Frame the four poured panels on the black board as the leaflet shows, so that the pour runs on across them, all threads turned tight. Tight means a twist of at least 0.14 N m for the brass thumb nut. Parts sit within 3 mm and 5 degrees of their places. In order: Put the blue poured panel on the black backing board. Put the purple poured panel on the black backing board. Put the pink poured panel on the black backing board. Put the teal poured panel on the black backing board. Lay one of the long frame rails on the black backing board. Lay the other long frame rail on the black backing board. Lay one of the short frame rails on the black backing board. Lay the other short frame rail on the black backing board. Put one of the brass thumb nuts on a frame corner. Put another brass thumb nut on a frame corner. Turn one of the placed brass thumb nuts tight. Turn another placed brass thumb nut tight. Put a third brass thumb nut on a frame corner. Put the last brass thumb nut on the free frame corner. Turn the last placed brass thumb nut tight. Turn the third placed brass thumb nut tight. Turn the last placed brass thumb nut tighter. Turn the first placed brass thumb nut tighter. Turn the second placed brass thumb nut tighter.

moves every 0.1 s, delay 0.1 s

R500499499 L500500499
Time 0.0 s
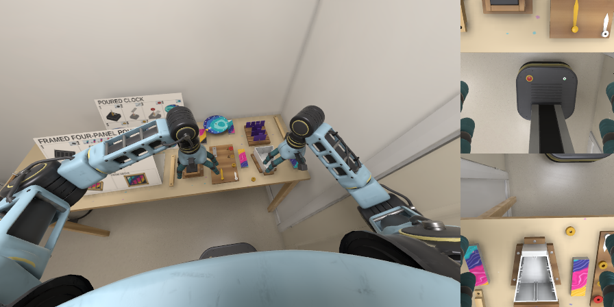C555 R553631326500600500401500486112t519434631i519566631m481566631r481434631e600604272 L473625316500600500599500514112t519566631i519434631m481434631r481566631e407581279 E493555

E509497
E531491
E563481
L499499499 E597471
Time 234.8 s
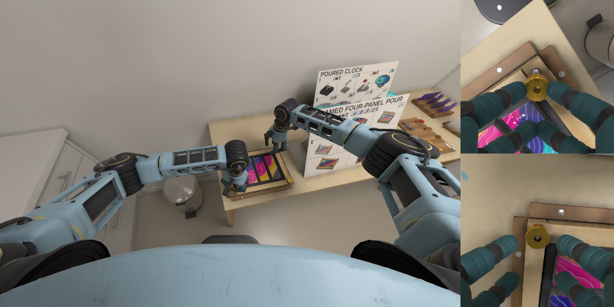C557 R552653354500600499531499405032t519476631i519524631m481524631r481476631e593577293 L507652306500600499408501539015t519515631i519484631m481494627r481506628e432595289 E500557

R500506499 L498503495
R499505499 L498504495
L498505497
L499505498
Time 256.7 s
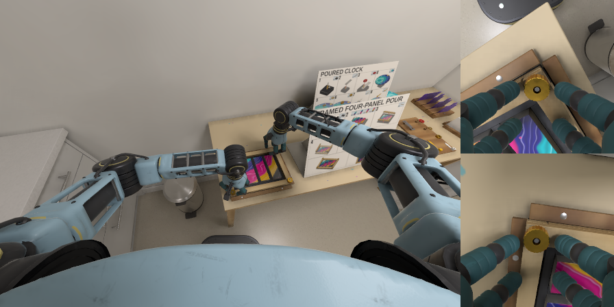C557 R552655353501600499538499407028t519478631i519522631m481521631r481478631e593577293 L506655305501600499405501531028t518522631i519478631m481478631r481522631e431595289 E500557

hold
Rt500505500i500495500m500495500r500505500 Lt500496500i500506500m500505500r500495500
R499499499500501500500i500491500 L500499499500501500500
Rt500505500i500496500m500495500r500505500 Lt500496500i500506500m500505500r500495500
R499499500500505500500t500505500i500496500m500495500r500505500 L500499499500505500500t500496500i500506500m500505500r500495500
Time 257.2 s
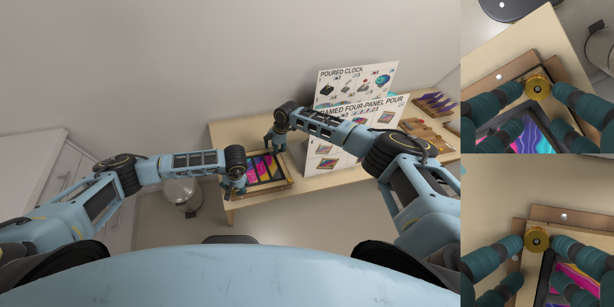C557 R552655353501600499537499407019t519482631i519517631m481518631r481482631e593577293 L506655305501600499405501532020t518518631i519482631m481482631r481518631e431595289 E500557

R499499504501526500500t500503499i500497499m500497499r500503499 L503499497500525500500t500496500r500496500
R499500507501549500500t500506498i500490497m500492497r500508497 L506499495501548500500t500497499i500506498m500504499r500496499
R500500509501565500500t500509496i500484494m500487494r500513494 L508500493501564500500t500494497i500513494m500509496r500491496
R502500510500571500500t500509496i500483493m500487494r500513494 L507500491501570500500t500490496i500518492m500513494r500486494
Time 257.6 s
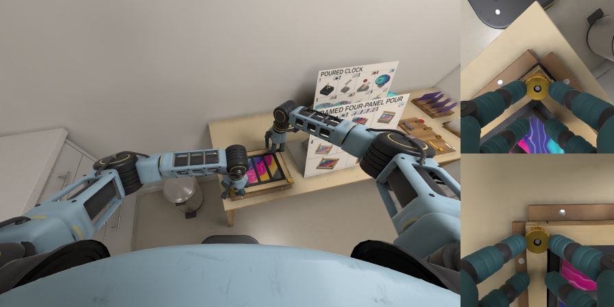C557 R552655355500600500502500400016t519484631i519516631m481511629r481488630e591578294 L508655304500600500422501562017t518517631i519484632m481487630r481513631e433592291 E500557

R504499509500572499500t500511496i500483493m500490496r500510496e490502504 L504499489500571500500i500517493r500489495
R506499509500573499500e492501503 L502499488500571500500i500516493
R508499507500573499500m500494498e494501502 L500499488500571499500
R509499504501573500500e498503500 L497499489500571499500
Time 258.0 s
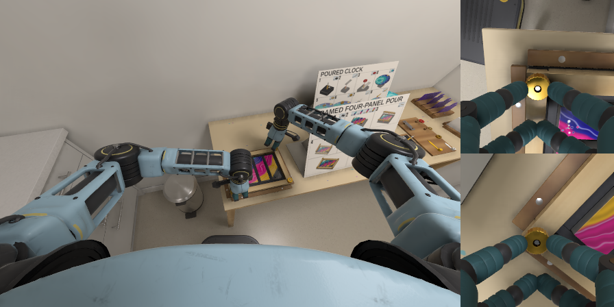C557 R554655359500600499418500443015t519484631i519515631m481506628r481494628e589579294 L510655300500600500506500600015t519516630i519485631m481494627r481506628e434587295 E500557

R510499502501573499500e501503497 L495499489500571500500
R511500499501573499500e503504497 L493499490500571500500
R511500497500573499500e504504496 L491499492500572500500
R510499494500573500500e507504495 L490499494500572499500
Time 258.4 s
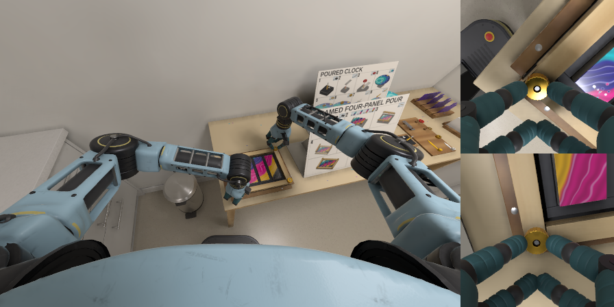C557 R557655360500600500401500516015t519484631i519515631m481506628r481494628e590580293 L508655297500600500573500569015t519515630i519484631m481494627r481506627e434581298 E500557

R509499492500573500500e508505493 L489499496500571499500
R507499490501573500500e510505492 L488499499500571500500
R505499489500573499500e509505491 L488499501500571500500
R502500488500573499500e508506491 L489499503501572500500
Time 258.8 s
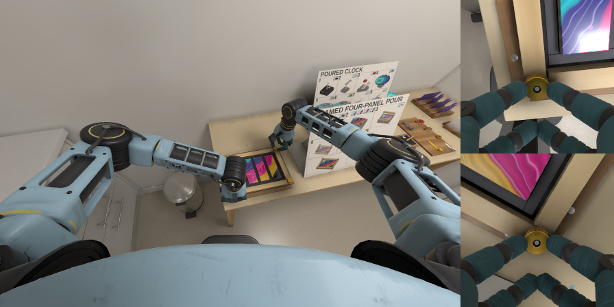C557 R561655357500600500459500591014t519485631i519515631m481506628r481494628e594582290 L504655296500600499598500479015t518515630i519484631m481494627r481506628e432574300 E500557

R500500487500573500500e507507492 L490499506500571499500
R497500487500573500500e506507492 L492499508500571499500
R495499488500573500500e504507493 L494499509500571499500
R492499489500573500500 L496499510501572499500
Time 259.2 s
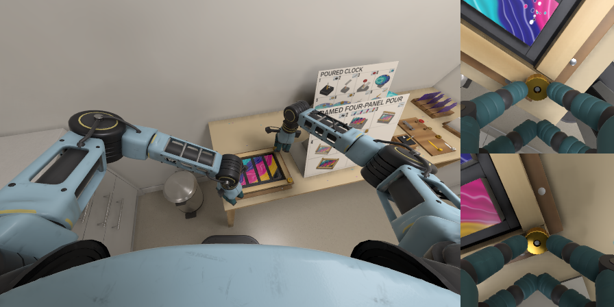C557 R561655354500600500534500594014t519485631i519515631m481506628r481494628e597584288 L501655298500600499557499418015t518515630i519484631m481494627r481506628e431568302 E500557

R491499491500573499500 L498499511501572499500
R489500493500573499500 L500499511501571500500
R488500495500573499500 L503499511500571500500
R487500498501573500500e491508500 L505499510500571500500
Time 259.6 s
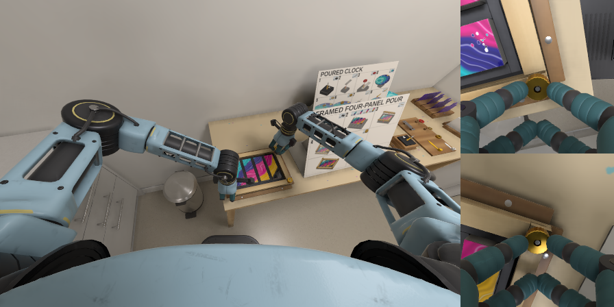C557 R558655351500600499594500533014t519485631i519516631m481506628r481494628e596587286 L500655302500600500474500403015t518516630i519485631m481494627r481506627e433563303 E500557

R488500500501573500500 L507499508500571500500
R489500502501569500500 L508499506501568499500
R492500502500548500500 L506499504500548499500
R496499501500525500500
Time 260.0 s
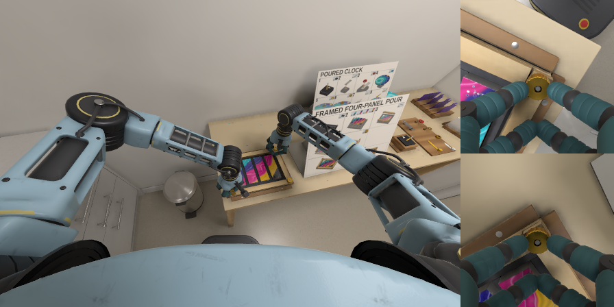C557 R554655351500600500587500451014t519485631i519516631m481506628r481494628e593590286 L503655305500600499411500454014t518516630i519485631m481494627r481506627e437561304 E500557

Lt500496498i500508497m500499500r500501500
R499500499 L499502499501501500500t500498500i500504500m500500501
Lt500498500i500505499m500502500r500499500
Lt500497500i500506498m500504499r500496499
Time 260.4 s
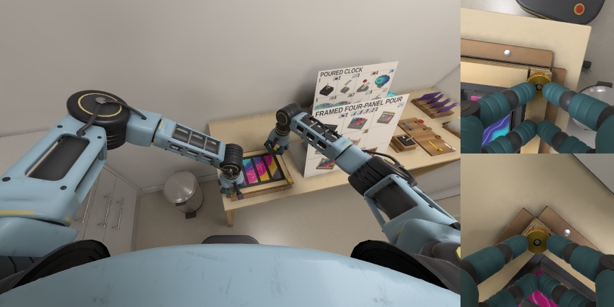C557 R554655352500600500580500440014t519485631i519516631m481506628r481494628e592591286 L504654305501600499406500466005t519512629i519491629m481493628r481507628e437561304 E500557

Lt500496499i500508497m500505498r500495498
hold
Lt500494498i500510496m500507497r500493497
L499500499500500500500i500511495r500492497
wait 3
Rt500506498i499489496m500496498r500504498 L499501499i500510496m500506497r500494497
R499499499500499500500t500501500i500498500m500499500r500501500 L498502499500499500500t500500499i500503499m500499500r500501500
Rt500498500i500502500m500502500r500498500 L498503499500498500500t500507501i500492501m500489502r500511502
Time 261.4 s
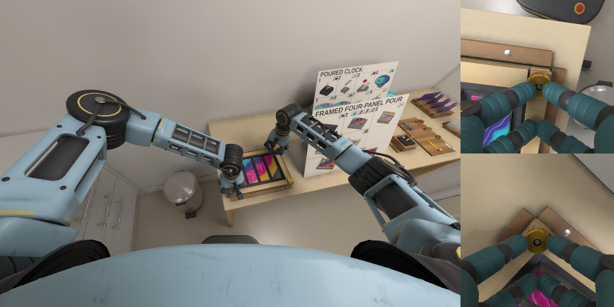C557 R554655351500600500580500440015t519485631i519516631m481506628r481494628e592591286 L503654305501600499406500466004t518512629i519491629m481494628r481506628e437561304 E500557

R500499498500495500500t500496500i500504500m500504500r500496500 L497503498500494500500t500510502i500487502m500485503r500516503
R503500497500475500500t500494500i500506500m500509501r500492501 L495502496500475501500t500511502i500485502
R507500496500452500500i500506500m500511502r500490502 L492502494500453501500t500511502i500486502
R509499497500435500500i500502500m500510502r500490502 L491500492500436501500t500504501i500494501
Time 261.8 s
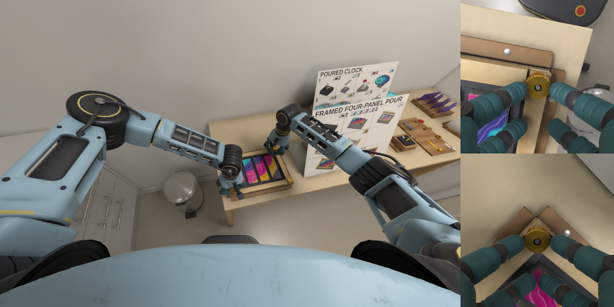C557 R555655351500600500593500463027t519479631i519522631m481514629r481486629e593590285 L502655304500600499418500443029t518523631i519478631m481480631r481521631e436562303 E500557

R511498498500429500500m500507502r500493502 L492499490500430500500t500500501i500499500
R511498500500427500500r500495501e507488504 L494499489500429500500t500498500i500502500m500499500
R510499502500427500500m500503501r500497501e505488505 L497499488500429500500
R509499505500427500500e502488506 L499500488500429501500
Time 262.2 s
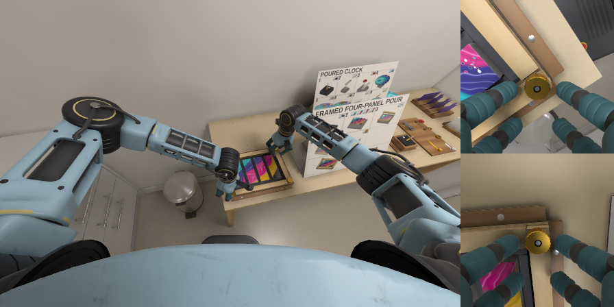C557 R559655351501600500588500547028t519478631i519522631m481521631r481479631e597586286 L500655301501600499488499401029t518522631i519477631m481478631r481522631e432565302 E500557

R508499507499427501500 L502500488500428500500
R506499509499427500500 L503500489500428500500
R504499510500427500500 L505499490500428500500
R500499510500427500500 L507500491500429500500
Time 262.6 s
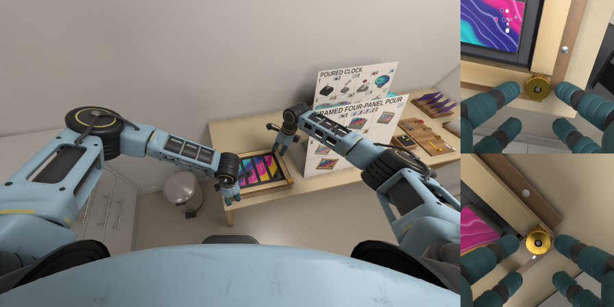C557 R561655354500600499531501595028t519478631i519522631m481522631r481479631e596584288 L501655298501600499560499420028t518522631i519478631m481478631r481522631e430571301 E500557

R498499511500427501500 L509500493500429501500
R496499510500427501500 L511500496500429501500
R494499509500427500500e489493511 L511499498500428500500
R492499507500427500500e489492511 L510499500500428500500
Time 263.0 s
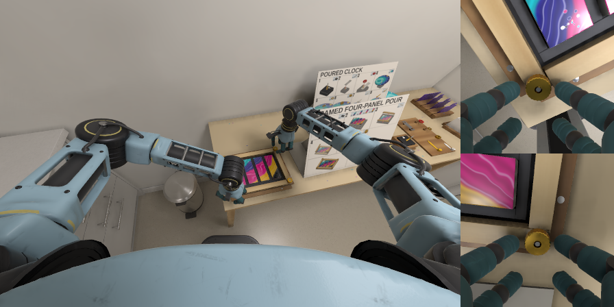C557 R560655358500600499446500584028t519478631i519522631m481522631r481479631e593582291 L504655296500600499600500493028t518522631i519478631m481478631r481522631e432577299 E500557

R490499505500427500500 L510499502500429500500
R488498503500427500500 L509500505500429500500e505515494
R488498501500428500500 L508500507500429500500
R488499498500428500500 L505500508500429500500
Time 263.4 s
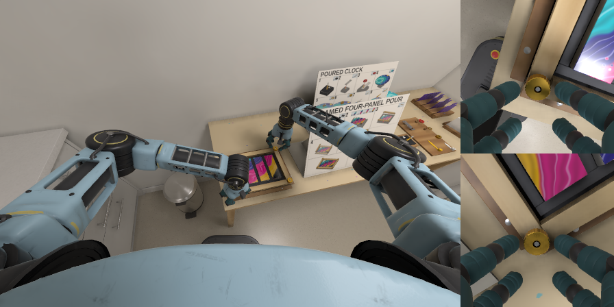C557 R557655360500600499401500512028t519478631i519522631m481522631r481479631e590580294 L508655297500600499570500571028t518522631i519478631m481478631r481522631e434583297 E500557

R488499495500427500500 L503500509500429500500
R489499493500427501500 L501500510500428500500
R491499491500427500500e501496502 L499500511500428501500
R493499490500427500500e503495501 L496499510500429501500
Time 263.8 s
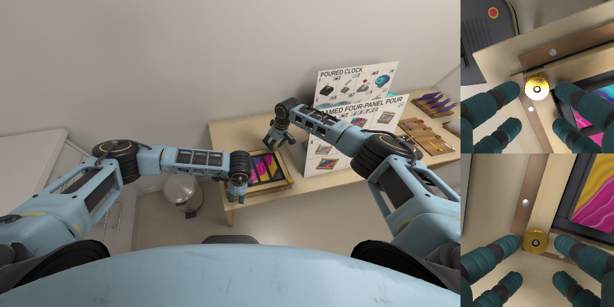C557 R553655358500600500435500424028t519478631i519522631m481522631r481479631e590579294 L509655301501600499480501598028t518522631i519478631m481478631r481522631e434589294 E500557

R495499489500427500500e505495500 L494499509500429501500
R497499488499427501500e507496497 L492500507500429500500
R499499487499431500500e507496498 L491500506500432500500
R500499491500452500500 L493500503500453500500
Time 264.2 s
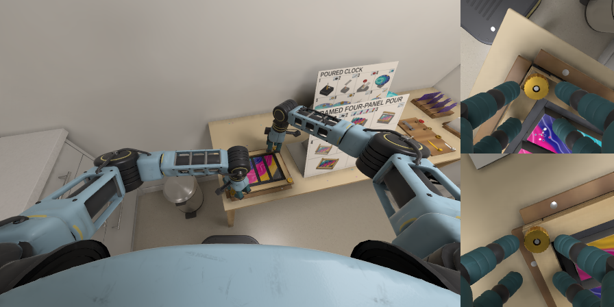C557 R552655355500600500507500400028t519478631i519522631m481522631r481479631e592577293 L507655304500600499419501558028t518522631i519478631m481478631r481522631e432594290 E500557

R500499495500475500500 L496500501501476500500
hold
hold
L500500499500500500500
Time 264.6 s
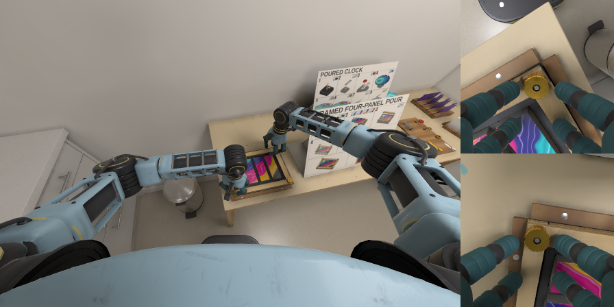C557 R552655353500600500538499408028t519478631i519522631m481522631r481479631e593577293 L506655305501600500405501530028t518522631i519478631m481478631r481522631e431596288 E500557

Rt500506500i500494500m500494500r500506500 Lt500494500i500506500m500506500r500494500
R500499499500501500500t500504499i500497499m500497499r500503499 Lt500496499i500503499m500503499r500497499
Rt500509497i500487496m500487496r500513496 L499499499500501500500t500491497i500513496m500514496r500486496
R500500499500501500500t500505500i500495500m500495500r500504500 L500499499t500495500i500504500m500505500r500495500
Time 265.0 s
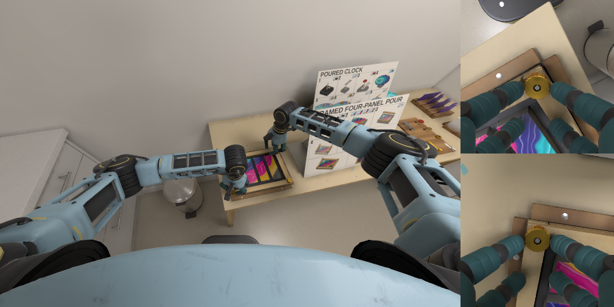C557 R552655353500600499537499407017t519483630i519517630m481516630r481484630e593577293 L506655305500600499405501531017t518517630i519483630m481484630r481516630e431596288 E500557

R500500499500501500500t500500501i500502501r500502501 L500499499500501500500t500497501i500499501
R500500499500501500500t500496501m500499502r500501502 L500500499500501500500t500504502i500496502m500501502r500499502
R500500500500505500500t500501499i500498499m500500501r500500501 L501500499500505500500t500496498i500507498m500506498r500494498
R499500503500523500500t500506498i500491497m500494497r500506497 L504501497500525500500
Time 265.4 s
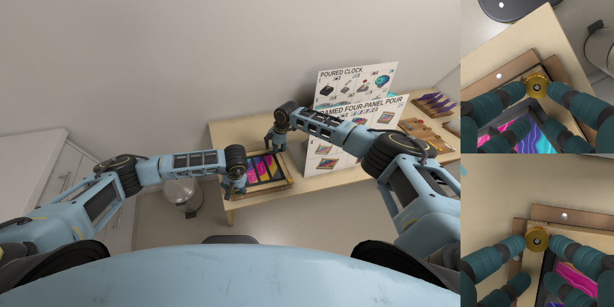C557 R552655354500600499536499407019t519482631i519518631m481513631r481487631e593577293 L507655305500600499406501533017t518516631i519483631m481488631r481512631e432596289 E500557

R498499506500544500500t500508498i500489497m500493497r500507497 L506500494500548500500t500493498i500509497m500506497r500494497
R499499508500558499500i500489497m500493497r500507497 L507500492501565499500i500507498
R501500509500564499500t500504499i500492498m500498499r500502499 L507500490500571499500
R503500509501565499500i500493498e491502504 L505500489500572499500r500499500
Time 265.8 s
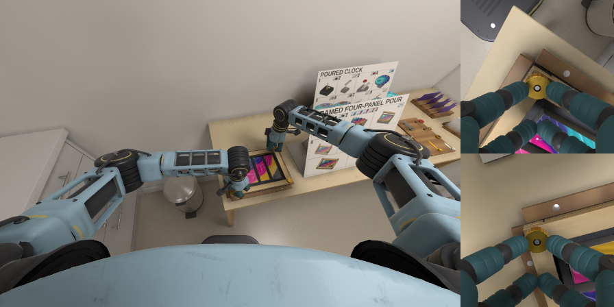C557 R552655356500600499477499403013t519485630i519515630m481507628r481493628e590578294 L509655303500600500446501584013t519514631i519485630m481493628r481507628e433591292 E500557

R504500508501566500500 L503500488500572500500m500501500
R506500507501565500500 L500500488500573500500
R508500505501565500500 L497500488500573499500
R509501503500565499500 L495500489500573499500
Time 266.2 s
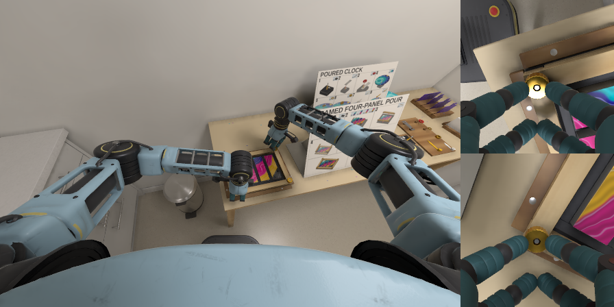C557 R554655359500600500414500448013t519485630i519514630m481507628r481492628e589579294 L509655299500600499530501595011t519513630i519486630m481493629r481507629e434586296 E500557

R510501502500566499500 L492501490500572499500
R510501500500566499500e502502497 L490501492500572500500t500496499i500508498m500503499r500497499
R510501498501566500500e506501497 L489502494500572500500
R510501495501565500500 L488502496500573500500t500495498i500509497m500505498r500495498
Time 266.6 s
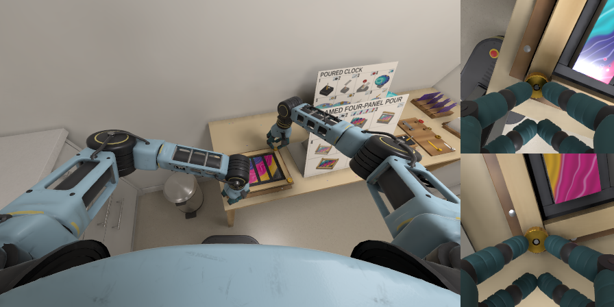C557 R558655360500600499403501525012t518485630i519514630m481507628r481492628e590580294 L507654296500600500592500538006t519511630i519489630m481493629r481507629e433580299 E500557

R509501494501565500500 L488503499500573499500t500495498i500509496m500507497r500493497
R507501492500565499500 L488503502500573499500t500494498i500510496m500508497r500492497e495479506
R506501491500566500500 L489502504499572500500i500512495m500509496r500491496
R504501489500566500500 L490502507500572500500t500493498i500513495m500510496r500491496
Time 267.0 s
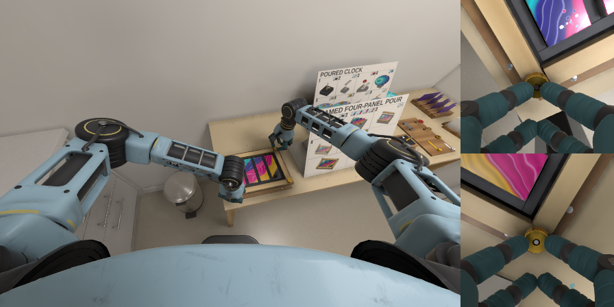C557 R561655358500600500449501586010t518486630i519513630m481507628r481492628e593582292 L503655297501600500588500453005t519510629i519489629m481494629r481506629e432572301 E500557

R503501489500562500500 L492502508500568500500t500492497i500514494m500511495r500489495
R501502492500543499500 L495502506500548500500t500491496i500515493m500512494r500488494
R500502495500522499500t500504499i500493497m500497499r500503499 L497502504500525500500i500517492m500513493r500487493
Lt500490495m500514492r500486492
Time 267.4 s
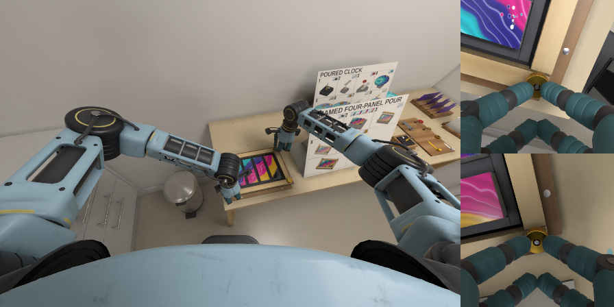C557 R561655356500600500504500600008t518487629i519512629m481507628r481492628e595584289 L501655299501600500544500410005t519510629i519489629m481495629r481506629e431568302 E500557

Rt500505498i500491497m500495498r500505498 Lt500489495i500519491m500515492r500485492
R500502499500500500500t500505499i500491497m500494498r500506498 L500502500t500488494i500520490m500516491r500484491
Rt500505498i500490496m500493497r500507497 Lt500487494i500521489m500517490r500483490
Rt500506498i500489496m500492497r500508497
Rt500507498i500488495m500491496r500509496
Rt500508497i500486494m500490495r500510495
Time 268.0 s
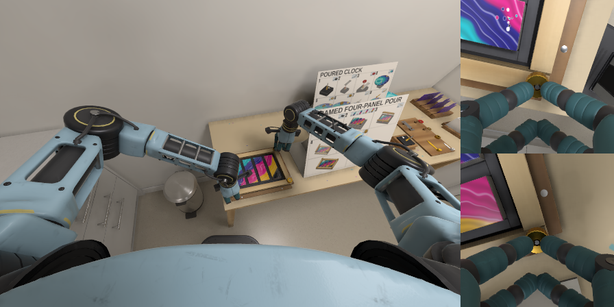C557 R561655356500600500506500600005t518489629i519510629m481506628r481494628e595584289 L501655299501600500542500409005t519510629i519489629m481495628r481506628e431568302 E500557

R500502499500501499500i500485493m500489494r500511494 L500502500499501501500
R500502497500511499500t500509496i500484492m500488493r500512493 L499502501500510501500
R500502495500523499500t500510496i500483492m500487493r500513493e502501499 L499502503500520500500
R499502494500531500500t500511495i500482491m500486492r500514492e503501498 L499502504500527500500
R498502493500535500500t500512495i500481490m500485492r500515492 L499502505500529500500
